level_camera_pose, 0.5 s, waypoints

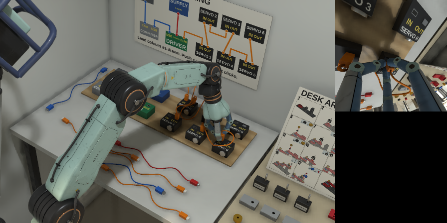R 250 1092 1192, 31 93 -18, 74 -36 -57, 18, tips 0 -22 144, 12 -9 143, -13 -6 143. Base. Camera 1152, 3 64 77, 100 -5 0
R563773548531593482574464443018t500500500i500500500m500500500 B500500500

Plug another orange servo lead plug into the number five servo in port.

R561772549531593482574464443010t500509500i498500499m503500499
